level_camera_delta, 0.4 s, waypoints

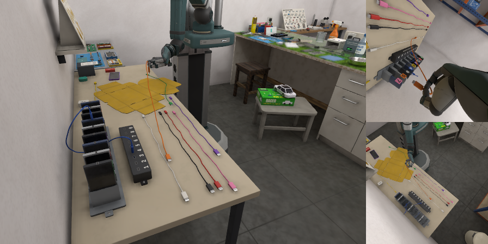R -168 319 1049, -90 17 -41, 41 -1 -91, 0, tips 17 39 107, 19 52 109, 6 45 62. Base. Camera 556, 0 51 86, 100 0 0

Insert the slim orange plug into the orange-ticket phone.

R500501498500500500500t502515490i502485488m500500500 B492500508
